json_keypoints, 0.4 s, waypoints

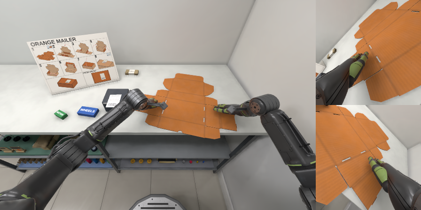R 479 -346 802, -14 -1 -99, 98 13 -15, 30, tips 55 104 74, 27 143 97, 1 155 100, -18 145 98, -39 121 87. L 528 40 796, -8 1 -100, -97 24 8, 30, tips 55 -104 74, 27 -142 98, 6 -156 99, -18 -145 98, -39 -121 88. Base. Head 0 47. Camera 102 -2 1337, 68 0 -73, 0 -100 0
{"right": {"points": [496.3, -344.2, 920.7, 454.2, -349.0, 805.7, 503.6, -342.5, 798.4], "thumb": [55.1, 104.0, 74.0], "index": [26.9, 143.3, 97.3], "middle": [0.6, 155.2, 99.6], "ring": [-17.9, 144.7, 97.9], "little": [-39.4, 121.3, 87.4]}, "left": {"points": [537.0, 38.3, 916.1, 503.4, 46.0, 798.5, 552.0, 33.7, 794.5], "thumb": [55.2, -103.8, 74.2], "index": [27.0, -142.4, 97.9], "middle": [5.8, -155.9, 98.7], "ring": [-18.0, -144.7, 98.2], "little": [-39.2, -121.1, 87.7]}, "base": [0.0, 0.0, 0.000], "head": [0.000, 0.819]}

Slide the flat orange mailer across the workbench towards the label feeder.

{"right": {"points": [454.7, -314.0, 916.0, 416.9, -319.4, 800.9, 451.1, -313.3, 794.7], "thumb": [55.9, 104.4, 74.5], "index": [26.8, 142.8, 97.8], "middle": [9.6, 145.9, 108.9], "ring": [-17.8, 145.1, 97.6], "little": [-39.7, 123.1, 85.0]}, "left": {"points": [475.1, 58.7, 917.3, 439.0, 65.5, 801.6, 473.6, 59.1, 796.0], "thumb": [55.2, -103.7, 74.2], "index": [27.0, -143.5, 97.1], "middle": [5.8, -146.9, 108.8], "ring": [-17.6, -145.0, 97.6], "little": [-39.7, -123.1, 85.0]}, "base": [0.2, -0.1, 0.000]}
